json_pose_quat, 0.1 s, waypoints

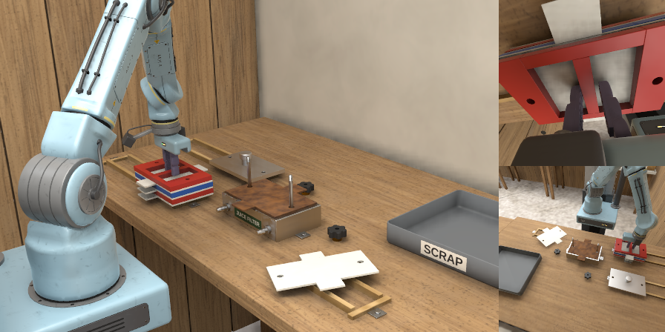R 426 335 67, 0 -1 -100, 1 -100 1, 21. Base. Camera -273 -1059 634, 52 78 -35, 82 -57 -5
{"arm": {"position": [0.426, 0.335, 0.067], "rotation": [0.003, 1.000, 0.006, 0.000], "gripper": 0.021}, "base": [0.000, 0.000, 0.000]}

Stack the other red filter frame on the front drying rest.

{"arm": {"position": [0.427, 0.334, 0.068], "rotation": [0.004, 1.000, 0.005, 0.002], "gripper": 0.044}, "base": [0.000, -0.001, -0.001]}
